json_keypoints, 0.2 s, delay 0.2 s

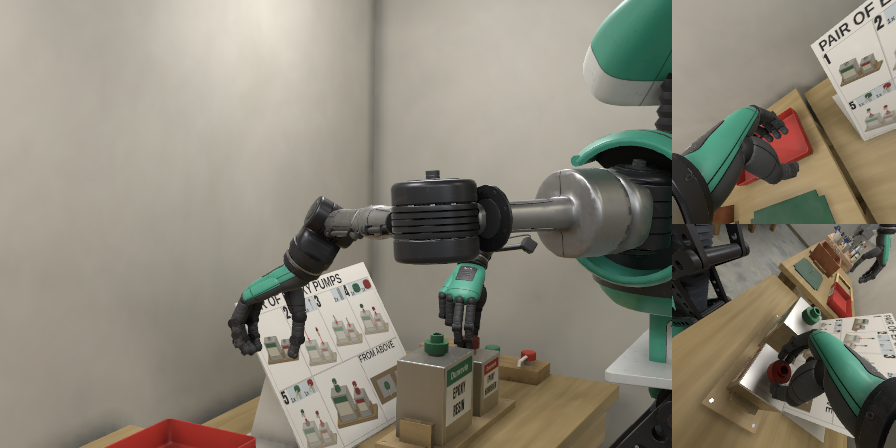R 426 -277 150, 0 -1 -100, -9 100 -1, 40, tips 15 19 124, 23 74 125, 7 74 125, -10 40 66, -21 39 60. L 527 246 246, -1 0 -100, -100 -5 1, 48, tips 15 -16 124, 21 -78 125, 4 -79 125, -12 -79 122, -27 -81 109. Base. Camera -282 1525 674, 48 -86 -16, -87 -48 1
{"right": {"points": [426.4, -276.5, 269.7, 429.0, -307.3, 149.9, 423.9, -247.6, 149.4], "thumb": [15.0, 19.4, 124.3], "index": [23.4, 74.1, 125.4], "middle": [6.6, 74.5, 125.2], "ring": [-9.6, 40.4, 65.8], "little": [-20.9, 39.1, 59.8]}, "left": {"points": [527.8, 246.3, 366.4, 493.3, 244.8, 246.6, 561.1, 248.0, 246.2], "thumb": [15.0, -15.6, 124.3], "index": [21.0, -78.1, 125.2], "middle": [4.1, -78.7, 125.2], "ring": [-12.4, -79.3, 121.6], "little": [-27.2, -81.3, 109.2]}, "base": [0.0, 0.0, 0.000]}

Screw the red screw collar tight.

{"right": {"points": [427.3, -276.0, 268.9, 448.9, -292.5, 148.9, 403.9, -262.1, 148.9], "thumb": [15.0, 24.4, 124.3], "index": [23.4, 69.1, 125.3], "middle": [6.6, 69.5, 125.2], "ring": [-9.6, 40.3, 64.9], "little": [-20.6, 39.1, 60.0]}, "left": {"points": [528.1, 246.7, 365.8, 493.5, 245.2, 246.0, 561.1, 248.3, 245.6], "thumb": [15.2, -15.8, 124.4], "index": [21.0, -77.8, 125.3], "middle": [4.1, -79.0, 125.4], "ring": [-12.4, -78.4, 121.6], "little": [-27.1, -81.1, 109.2]}}
